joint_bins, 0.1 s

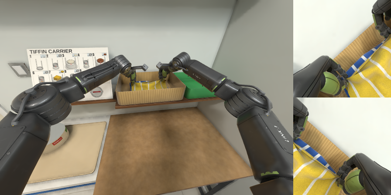R joints 94 34 -76 66 -116 56 -153, 722 -211 1171, 30 5 -95, 94 15 30, 0, tips 16 34 124, 23 51 124, 7 46 125, -10 43 56, -22 42 51. L joints 101 5 -90 51 63 -55 45, 722 -16 1164, 29 -5 -96, -94 18 -29, 0, tips 18 -37 124, 23 -52 125, 3 -46 125, -10 -43 56, -22 -42 51. Torso joints 462. Base. Head -9 34. Camera 113 -15 1449, 81 -12 -57, -15 -99 0

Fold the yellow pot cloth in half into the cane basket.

128 128 128 128 128 128 128 0 128 127 128 129 129 128 129 130 129 128 127 129 128 128 128 128 128 128 127 128 128 128 0 128 130 129 128 126 128 128 127 128 128 129 129 128 128 128 128 128 128 128 128 128
